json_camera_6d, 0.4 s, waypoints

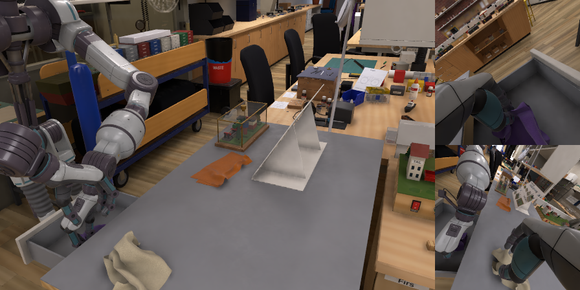R -314 165 817, 3 90 44, 73 -32 60, 42, tips 22 27 153, 30 89 155, 6 90 154. L -418 305 1059, 8 85 52, 48 -49 73, 0, tips 23 -43 153, 31 -61 155, 6 -58 153. Base. Camera 1506, -3 -90 -44
{"right": {"position": [-0.314, 0.165, 0.817], "rotation": [-0.678, -0.303, 0.669, 0.734, -0.319, 0.599], "gripper": 0.042, "thumb": [0.022, 0.027, 0.153], "index": [0.030, 0.089, 0.155], "middle": [0.006, 0.090, 0.154]}, "left": {"position": [-0.418, 0.305, 1.059], "rotation": [-0.873, -0.189, 0.450, 0.481, -0.488, 0.728], "gripper": 0.000, "thumb": [0.023, -0.043, 0.153], "index": [0.031, -0.061, 0.155], "middle": [0.006, -0.058, 0.153]}, "base": [0.000, 0.000, 0.000]}

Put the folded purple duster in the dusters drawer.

{"right": {"position": [-0.314, 0.165, 0.817], "rotation": [-0.678, -0.303, 0.669, 0.734, -0.319, 0.599], "gripper": 0.042, "thumb": [0.021, 0.027, 0.153], "index": [0.030, 0.089, 0.155], "middle": [0.006, 0.089, 0.154]}, "left": {"position": [-0.417, 0.315, 1.057], "rotation": [-0.873, -0.189, 0.450, 0.481, -0.488, 0.728], "gripper": 0.000, "thumb": [0.024, -0.064, 0.146], "index": [0.029, -0.046, 0.148], "middle": [0.006, -0.053, 0.150]}, "base": [0.000, 0.000, 0.000]}
